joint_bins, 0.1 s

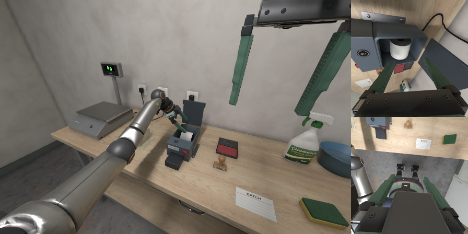R joints 152 2 -111 57 152 -111 56, 347 -12 435, 0 0 -100, 0 -100 0, 80. L joints 70 20 -17 47 -128 87 107, 683 244 133, 43 -43 -79, 90 30 33, 80. Torso joints 340. Camera 122 38 507, 79 37 -48, 42 -91 0

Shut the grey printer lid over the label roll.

128 128 128 128 128 128 128 255 123 130 137 135 134 123 141 255 128
